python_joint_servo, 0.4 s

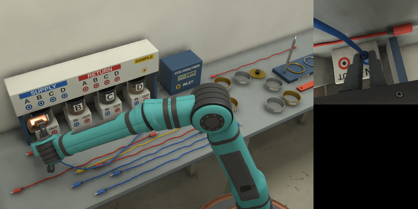R joints -66 19 98 -64 50 97, 539 705 42, 80 11 -60, -13 99 0, 11. Camera -466 633 1056, 69 -27 -67, -36 -93 1
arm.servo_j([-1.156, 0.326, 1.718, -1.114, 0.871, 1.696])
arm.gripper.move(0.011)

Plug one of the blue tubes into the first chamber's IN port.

arm.servo_j([-1.140, 0.337, 1.701, -1.109, 0.861, 1.680])
arm.gripper.move(0.000)
